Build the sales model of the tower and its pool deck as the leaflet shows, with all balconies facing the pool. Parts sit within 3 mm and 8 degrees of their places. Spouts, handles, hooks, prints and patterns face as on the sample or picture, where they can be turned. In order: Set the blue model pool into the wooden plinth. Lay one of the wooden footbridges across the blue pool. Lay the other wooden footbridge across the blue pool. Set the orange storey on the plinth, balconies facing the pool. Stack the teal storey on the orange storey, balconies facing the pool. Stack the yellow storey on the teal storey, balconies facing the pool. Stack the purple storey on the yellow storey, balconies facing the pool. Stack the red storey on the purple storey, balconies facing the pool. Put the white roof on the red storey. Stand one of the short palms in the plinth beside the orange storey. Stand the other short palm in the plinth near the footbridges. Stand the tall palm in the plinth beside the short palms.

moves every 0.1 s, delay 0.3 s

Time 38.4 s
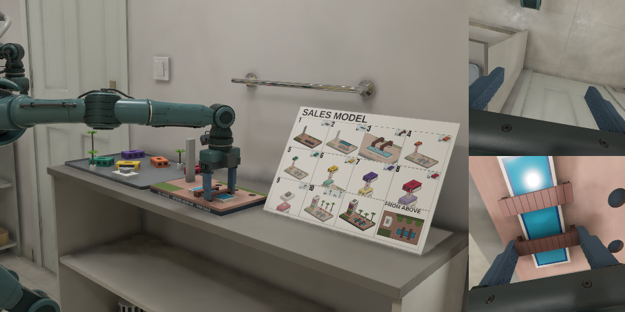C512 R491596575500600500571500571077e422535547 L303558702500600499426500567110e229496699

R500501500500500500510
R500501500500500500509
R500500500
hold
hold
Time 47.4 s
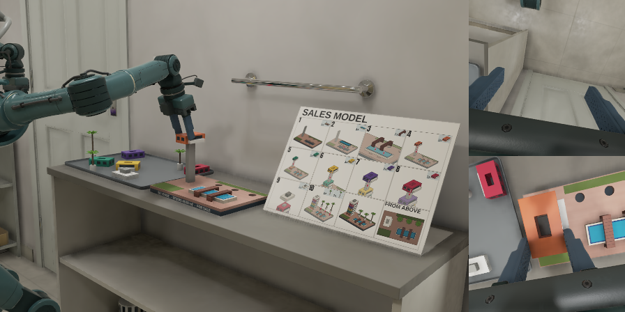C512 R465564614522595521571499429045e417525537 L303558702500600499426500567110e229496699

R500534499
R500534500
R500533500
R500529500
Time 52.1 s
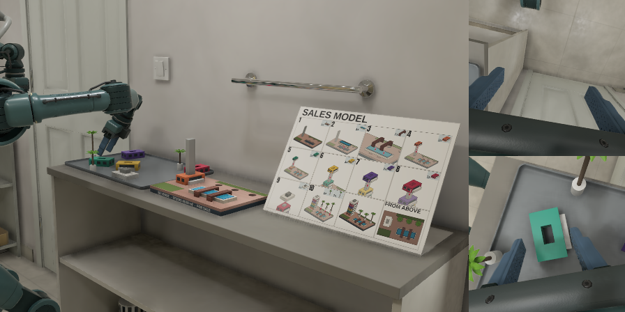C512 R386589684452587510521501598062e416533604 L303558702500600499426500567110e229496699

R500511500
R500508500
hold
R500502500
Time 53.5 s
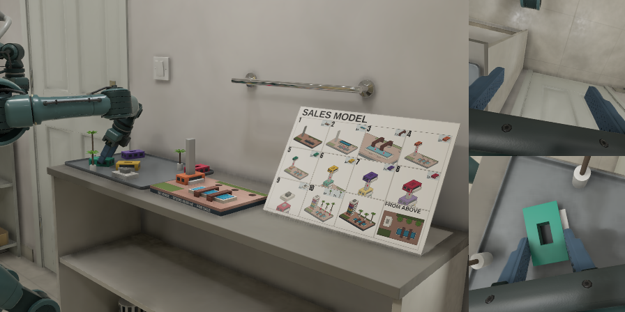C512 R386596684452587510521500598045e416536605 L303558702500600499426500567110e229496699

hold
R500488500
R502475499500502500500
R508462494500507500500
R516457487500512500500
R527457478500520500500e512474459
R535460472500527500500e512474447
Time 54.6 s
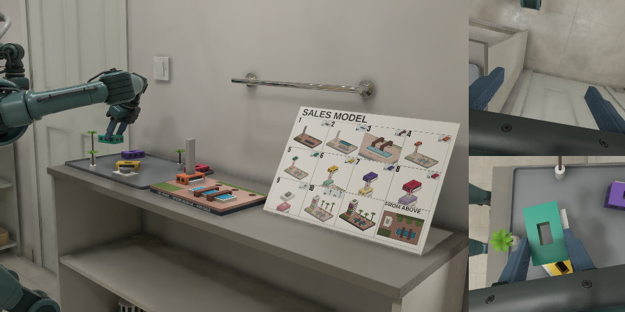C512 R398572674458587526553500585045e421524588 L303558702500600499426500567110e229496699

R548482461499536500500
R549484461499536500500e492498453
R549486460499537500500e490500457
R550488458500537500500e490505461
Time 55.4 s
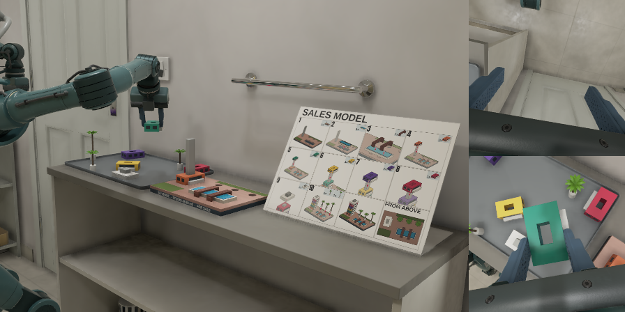C512 R441556638506586550599501488045e418522540 L303558702500600499426500567110e229496699

R542499463499531500500
R532501472500524500500
R520502483500515500500
R511503490500508500500
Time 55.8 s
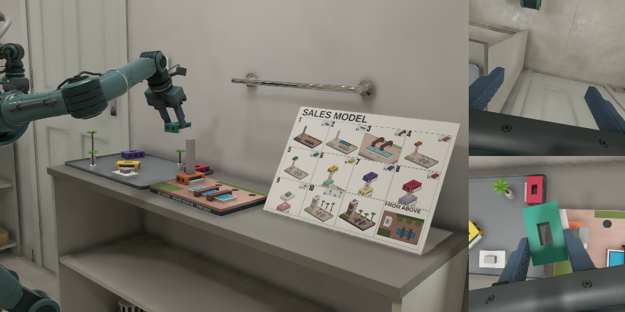C512 R461555621529587541581501441045e415526532 L303558702500600499426500567110e229496699

R504503496
R501502499499501499500
R500501500
R500500501500500500500
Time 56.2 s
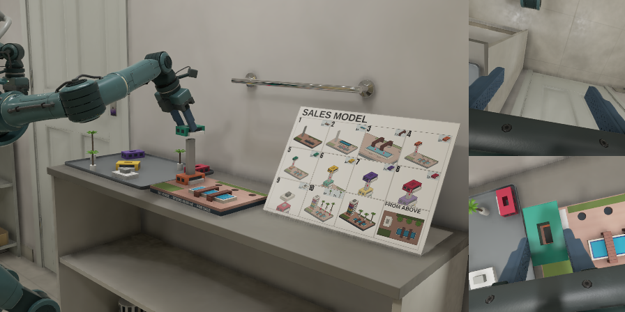C512 R467556615535587536571501429045e415527531 L303558702500600499426500567110e229496699

hold
hold
R500500500
R499502500
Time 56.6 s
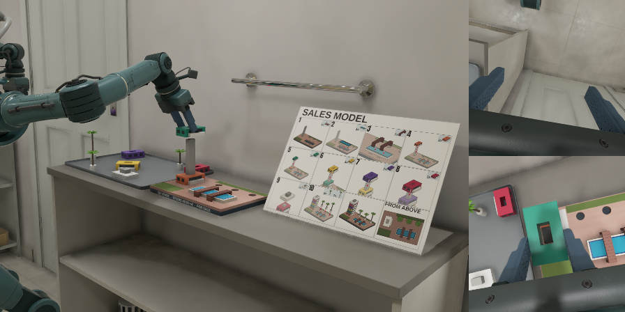C512 R467556615535587535570500429045e415527531 L303558702500600499426500567110e229496699

R499505500
R500506500
R500505500
R500505500
R500506500
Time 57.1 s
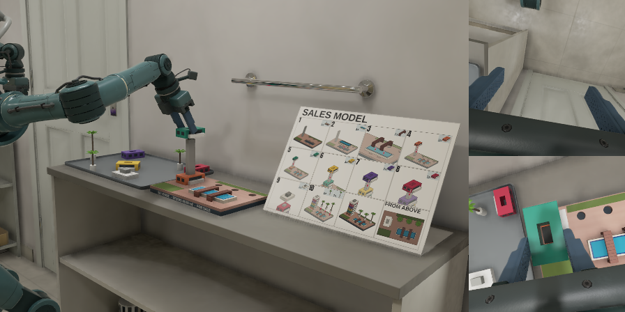C512 R467558616535587535571500429045e415528531 L303558702500600499426500567110e229496699

R500506500
hold
hold
hold
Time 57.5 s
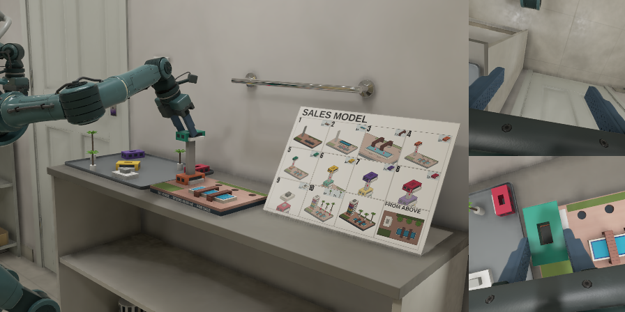C512 R467560616535587535571500429045e415529531 L303558702500600499426500567110e229496699

R500507500
R500514500
R500522500
R500525500
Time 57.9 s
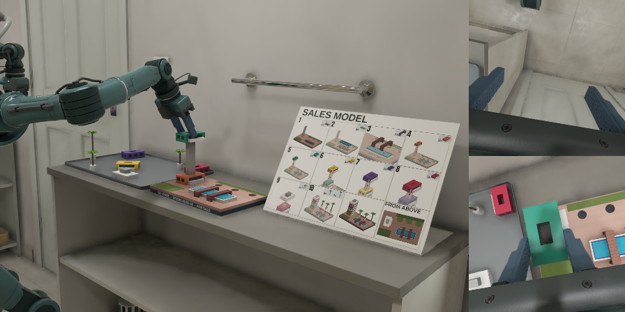C512 R467561616535587535571500429045e415529531 L303558702500600499426500567110e229496699

R500528500
R500528500
R500528500
R500526500
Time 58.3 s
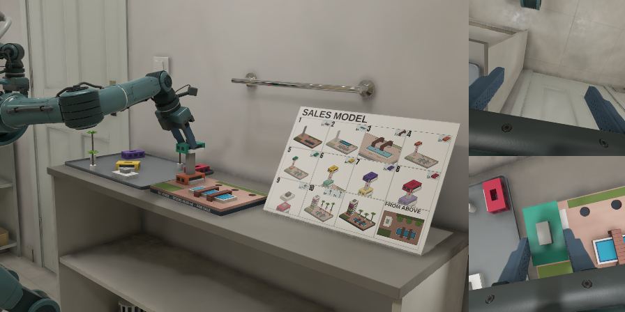C512 R467570616535587535570500429045e415531530 L303558702500600499426500567110e229496699

R500523500e500499501
R500518500e500499500
R500511500
R500507499
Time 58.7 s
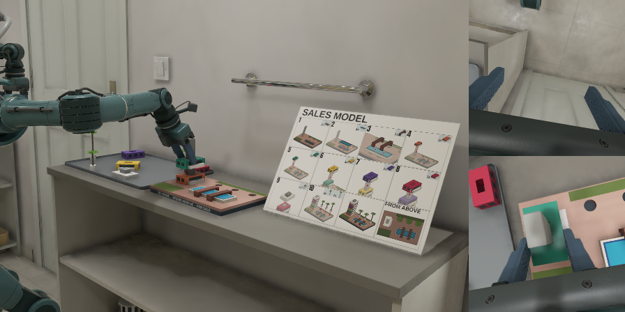C512 R467583616535587535571500429045e414533529 L303558702500600499426500567110e229496699

R500503500
hold
hold
hold
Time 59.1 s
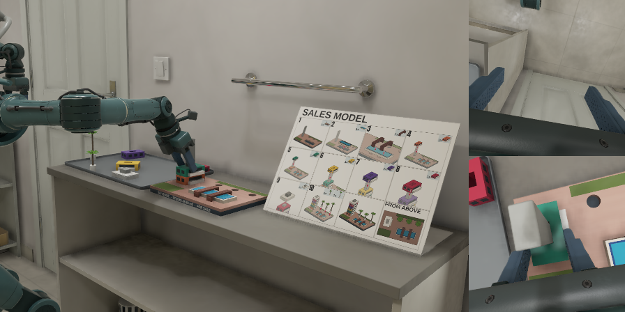C512 R467586616535587535571500429045e414534529 L303558702500600499426500567110e229496699

R500500500500500500510
hold
hold
hold
hold
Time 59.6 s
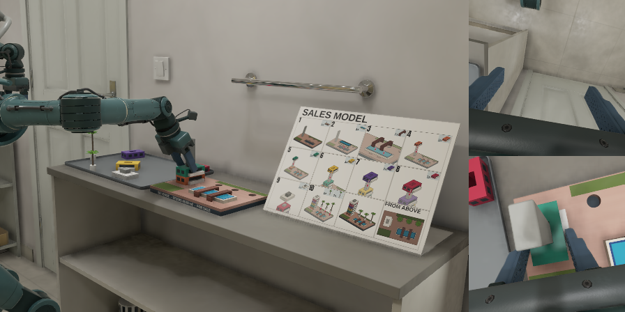C512 R467586616535587535571500429055e414534529 L303558702500600499426500567110e229496699

hold
R496490496500500500537
R490481492
R476478494500496500500
R462483501500492500500
R453489516500487500500
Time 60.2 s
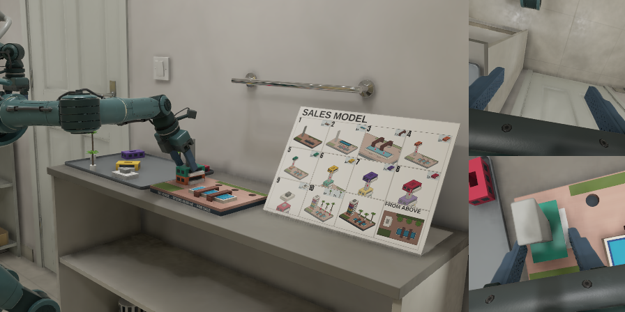C512 R465582614535587535571500429066e413534527 L303558702500600499426500567110e229496699

R450496529500484500500
R450502538500482500500
R452505542500481501500e513482525
R455507545500481501500e515478532
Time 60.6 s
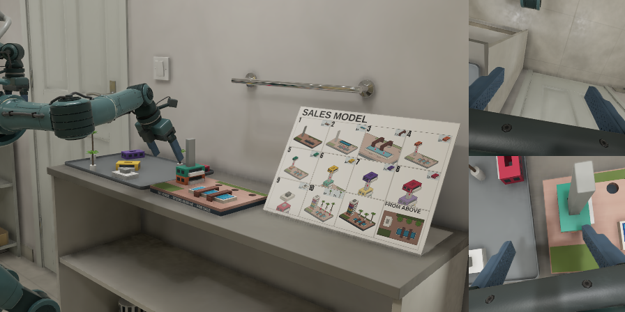C512 R447577620529587541582500442092e412535525 L303558702500600499426500567110e229496699

R458508546500482500500e515477538
R458510547500482500500
R461510548500482500500
R464512550500482500500
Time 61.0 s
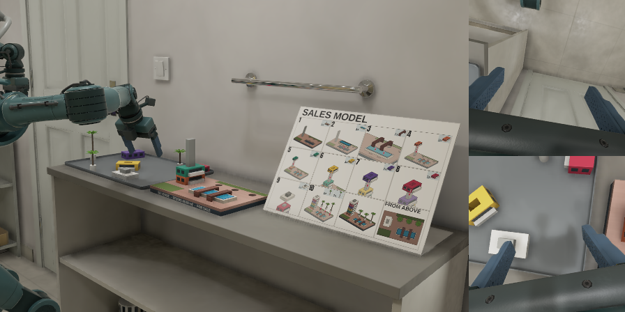C512 R430579636518587546593500463092e416529533 L303558702500600500426500567110e229496699

R469514550500483500500
R479514544501487501500e505496547
R489512534501491500500
R498508521501495500500
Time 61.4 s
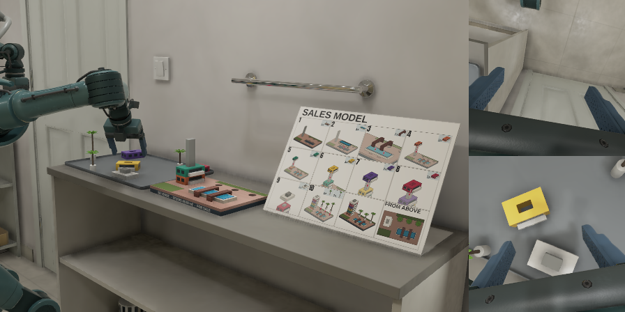C512 R412585659505587549600499491092e423522560 L303558702500600500426500567110e229496699

R502505512
R503502506
R502501503
hold
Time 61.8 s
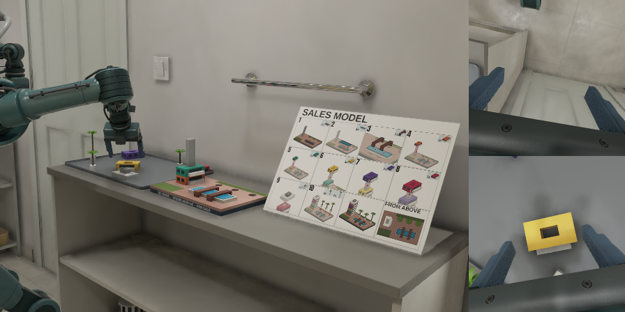C512 R410589669500587550600500500092e423522571 L303558702500600500426500567110e229496699

hold
hold
R500505499
R500511499
R500515499
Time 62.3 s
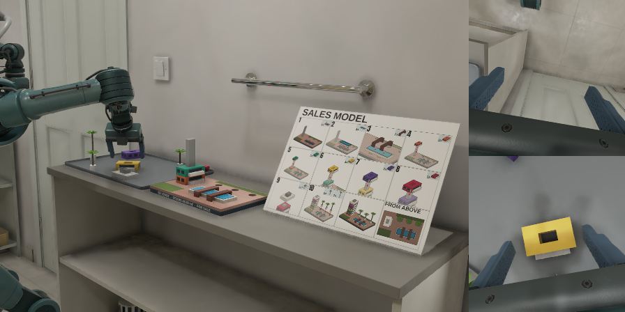C512 R410589670500587550600500500092e423522571 L303558702500600499426500567110e229496699

R500515500
R500512500
R500509500
hold
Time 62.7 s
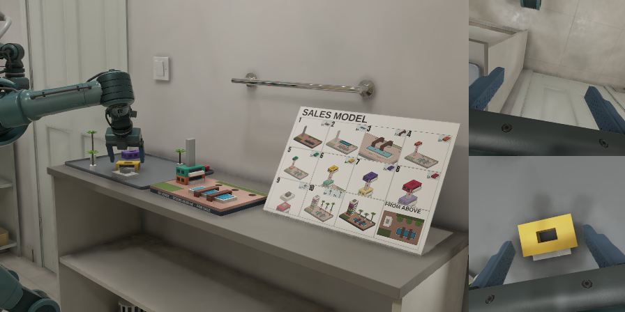C512 R410595669500587550600500500092e424524572 L303558702500600499426500567110e229496699

hold
hold
R500500500500500500478
hold
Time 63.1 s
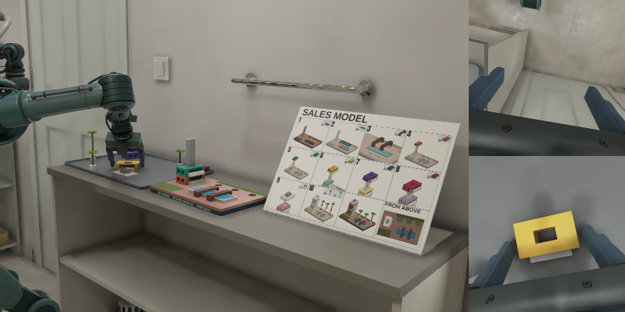C512 R410597669500587550600500500092e424525573 L303558702500600499426500567110e229496699

hold
hold
hold
hold
hold
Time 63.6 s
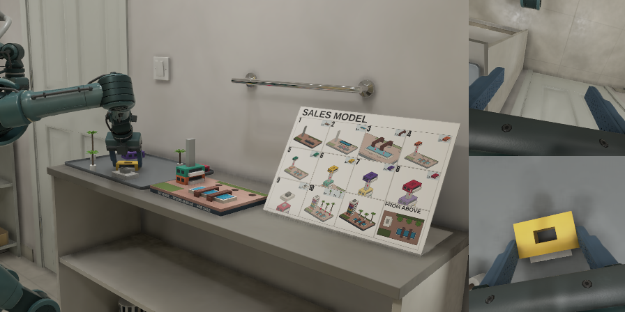C512 R410597669500587550600500500075e424525573 L303558702500600499426500567110e229496699

R500500500500500500490
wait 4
R500489500
R501477499500499500500
R506464495500498500500e497486487
R512457490500496500500
R521456482500492500500
R528458475500489500500
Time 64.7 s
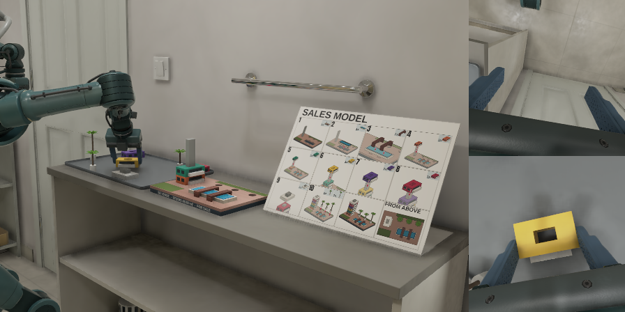C512 R410591669500587550600500501075e423522570 L303558702500600499426500567110e229496699

R533464470500487500500
R537468467500486500500
R539474466499486500500
R540478465499485500500e497502484
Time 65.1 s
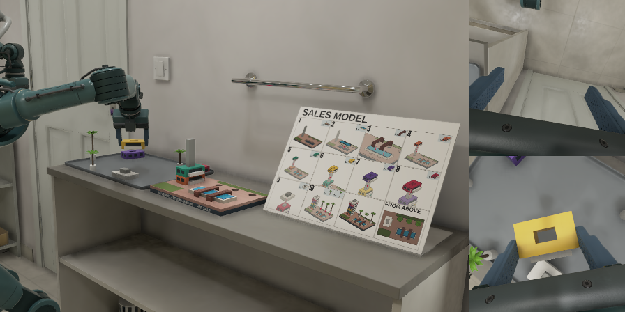C512 R418575662495587550599500510075e423521560 L303558702500600499426500567110e229496699

R540482464500484500500
R542484462500484499500
R542487462500484499500
R542488462500484500500
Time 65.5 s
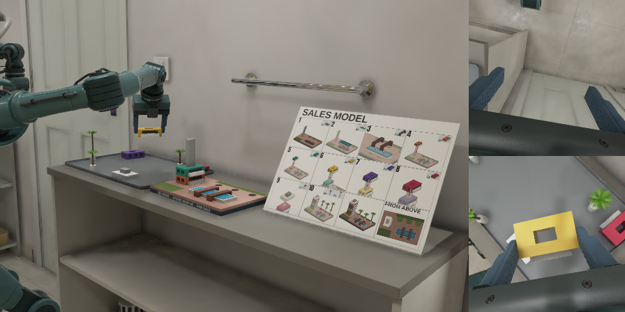C512 R434563648484587547595501531075e422523551 L303558702500600499426500567110e229496699

R543492461499483500500
R543495462499484499500
R536499469499487499500
R527502477500490499500
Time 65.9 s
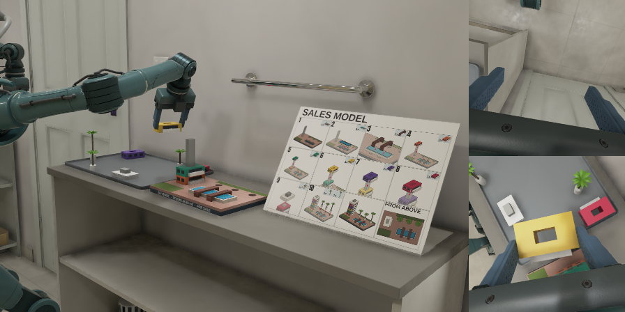C512 R454556629472586542584501555075e422524552 L303558702500600499426500567110e229496699

R517504486499493499500
R509505492499496499500
R503504497
hold
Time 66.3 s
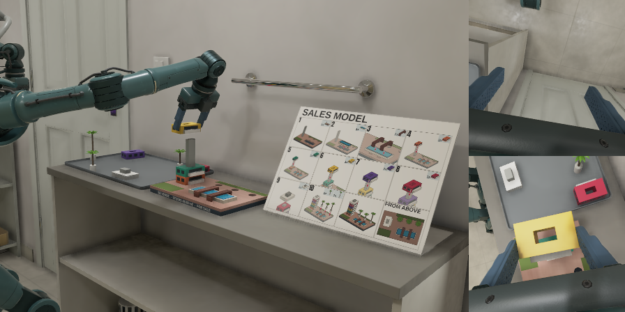C512 R468555617465586537573500569075e424524561 L303558702500600499426500567110e229496699

R501501500
hold
hold
hold
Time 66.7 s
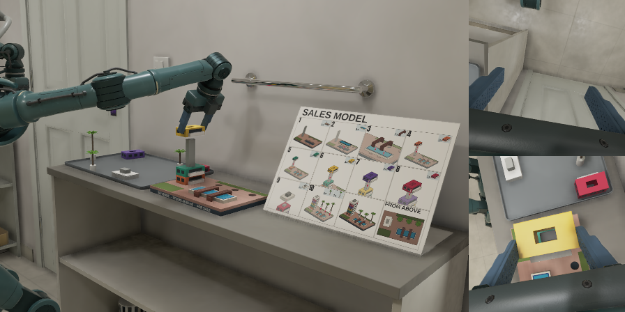C512 R469556616465587535571500570075e424524562 L303558702500600499426500567110e229496699

R500501501
R499503501
R499505500
R500506499
R501505500
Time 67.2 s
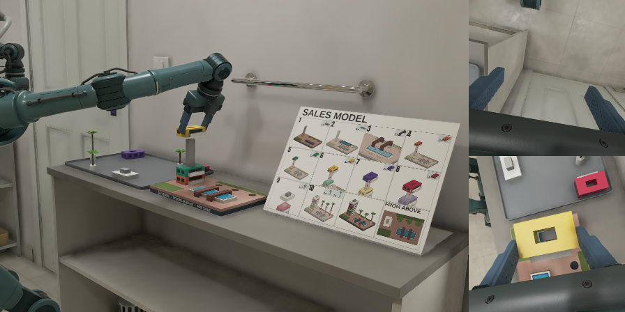C512 R469557616465587535571500570075e424524562 L303558702500600499426500567110e229496699

R500505500
R500505500e500498499
R500504500
hold
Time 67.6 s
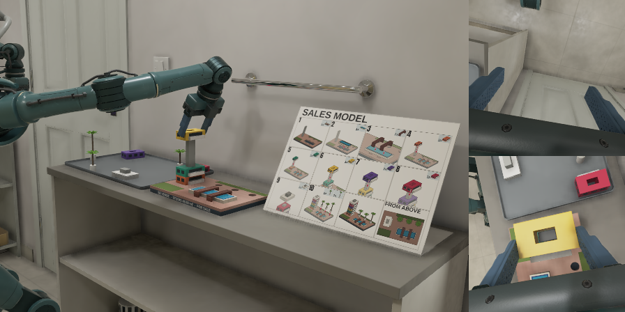C512 R469559616465587535571500570075e424525561 L303558702500600499426500567110e229496699

hold
R500507499
R500514500
R500521500
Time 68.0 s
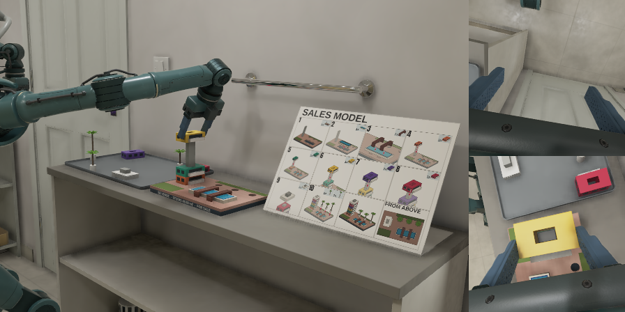C512 R469560616465587535571500570075e424525561 L303558702500600499426500567110e229496699

R500525500
R500527499
R500526500
R500522500
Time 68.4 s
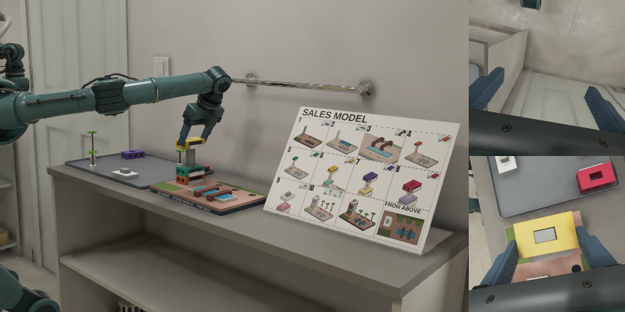C512 R469569616465587535571501570075e424528559 L303558702500600499426500567110e229496699

R500518500
R500512500
R500507500
R500503500
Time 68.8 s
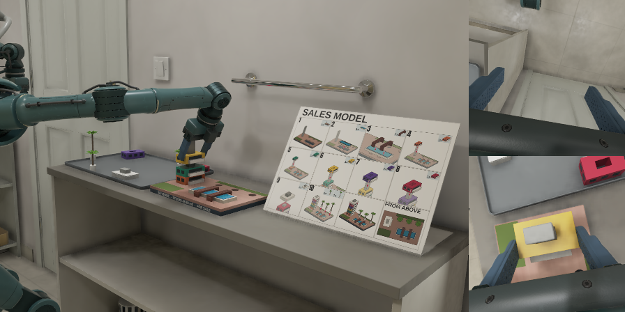C512 R469578616465587535571500570075e424532558 L303558702500600499426500567110e229496699

hold
hold
R500500500500500500510
R500500500500500500509
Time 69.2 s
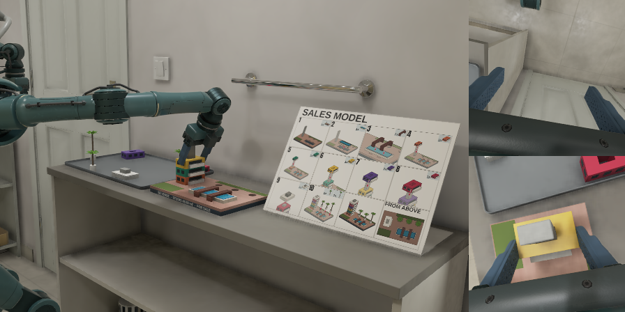C512 R469580616465587535571500570075e424533558 L303558702500600499426500567110e229496699

hold
hold
hold
hold
R504490496500500500507
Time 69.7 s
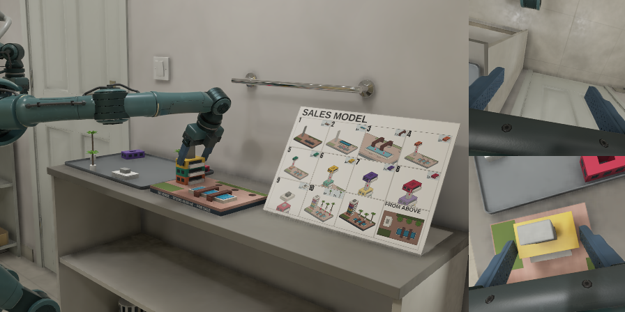C512 R469580616465587535571500570084e424533558 L303558702500600499426500567110e229496699

R506480495
R496477510
R483482530500501500500
R473489545500502500500
R468494551500502500500e500492509
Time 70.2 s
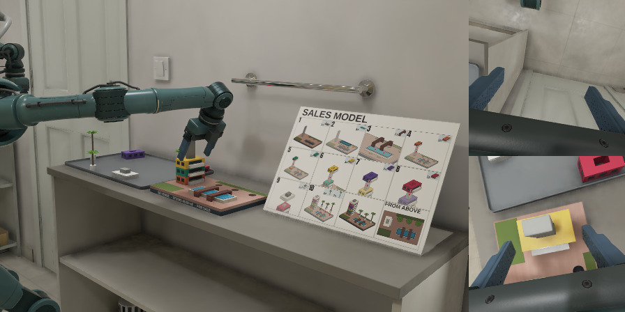C512 R470574616465587535571500570091e424531559 L303558702500600500426500567110e229496699

R466499553500502500500
R466500554500502500500
R466502554500502500500
R466503554
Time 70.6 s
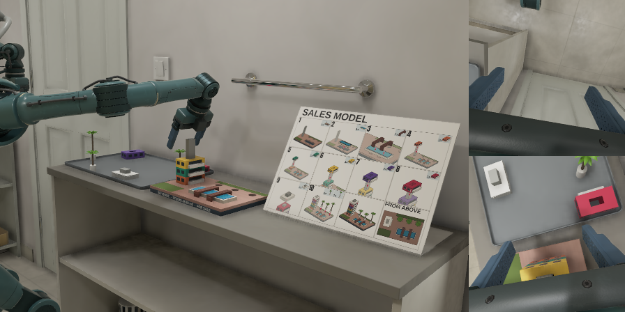C512 R457571637466587536573500568091e424528563 L303558702500600499426500567110e229496699

R466505553501502500500
R466505553e497496533
R466506553500502500500e494495536
R466506553500502500500e492497539
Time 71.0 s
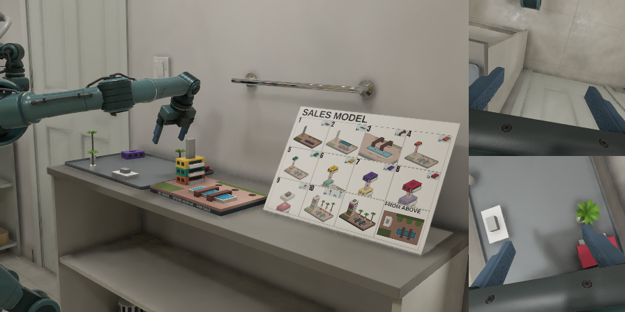C512 R443572659467587537575500566091e424527574 L303558702500600499426500567110e229496699

R466509553500502500500
R467509553501502500500
R467510552501502500500
R467512552501502500500
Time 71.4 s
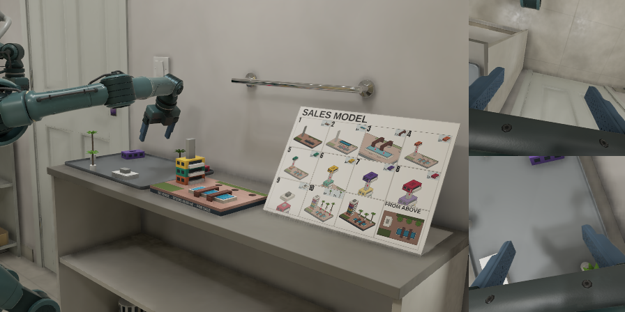C512 R428575682468587537577501564091e421526591 L303558702500600500426500567110e229496699

R467515551500502500500
R468517549500502500500
R474518540
R482518528501501500500
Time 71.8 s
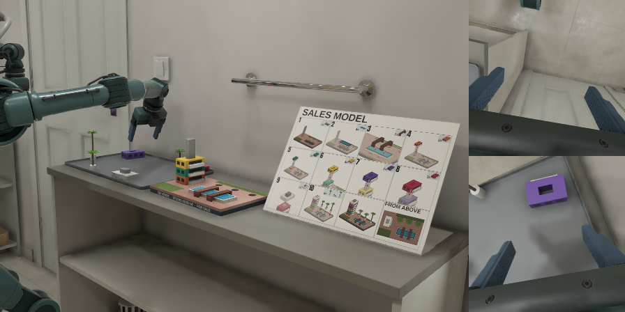C512 R416579701469587538578500562091e415528605 L303558702500600500426500567110e229496699

R491515516
R497510507
R499505503
R500503501
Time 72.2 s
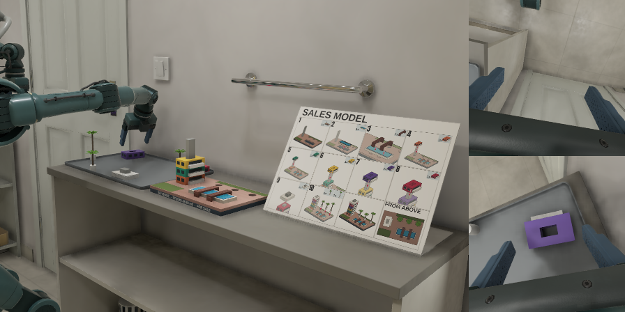C512 R406588717470587539579500561091e403535623 L303558702500600500426500567110e229496699

hold
hold
hold
R500505500
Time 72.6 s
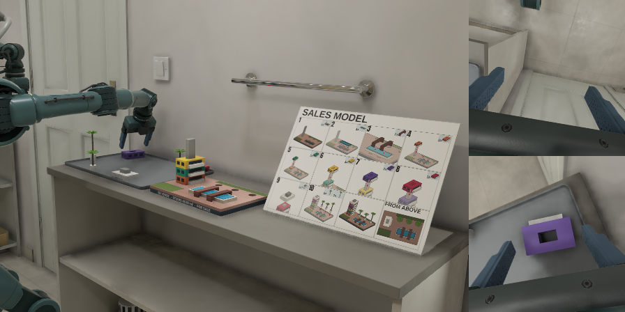C512 R406589718470587539579500561091e402536624 L303558702500600499426500567110e229496699

R500511500
R500515500
R500514500500501500500
R500512500
R500509500
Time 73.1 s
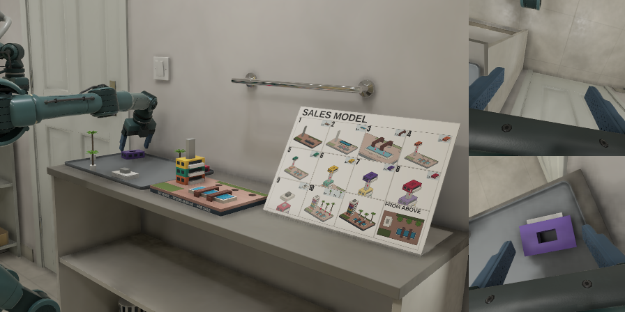C512 R406593718470587539579500561091e402538624 L303558702500600499426500567110e229496699

R500505500
hold
hold
hold
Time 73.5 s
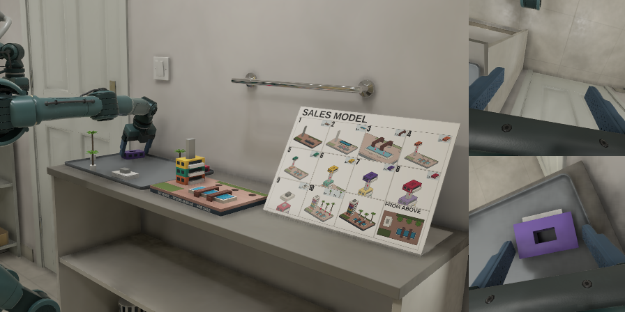C512 R406597718470587539580500560091e402540624 L303558702500600499426500567110e229496699

R500500500500500500478
hold
hold
hold
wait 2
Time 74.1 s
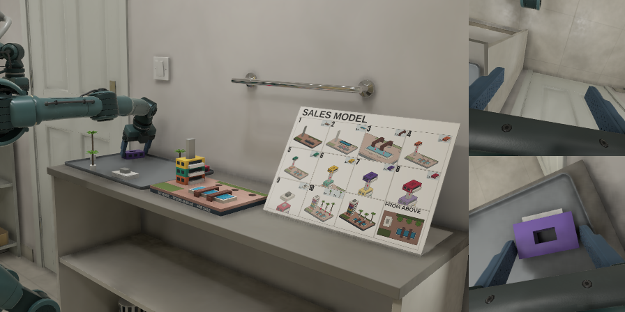C512 R406597718470587539580500560077e402540624 L303558702500600499426500567110e229496699

hold
R500500500500500500490
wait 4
R500487499
R502474498500502500500
R508461491500509500500e514468482
R514457481500518500500e524460466
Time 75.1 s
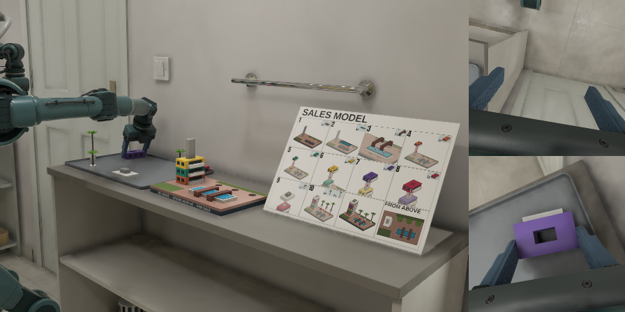C512 R406597718470587539580500560075e402540624 L303558702500600499426500567110e229496699

R523457470500528500500e527454453
R528462462500535500500e522453448
R530470458500539501500
R529476457500540501500
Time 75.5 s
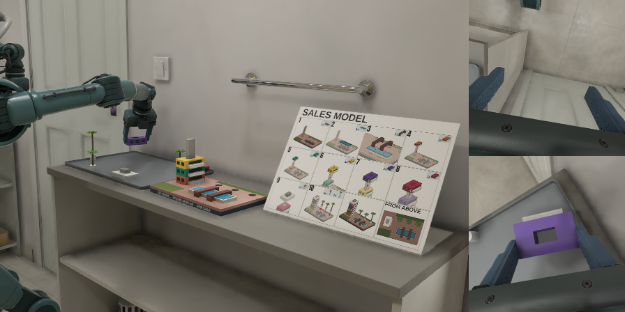C512 R412578710481587546592499539075e411524611 L303558702500600499426500567110e229496699

R530480456499540501500
R531482455499540500500e500477465
R531485455499540500500e504490468
R531486455500541500500e504494472
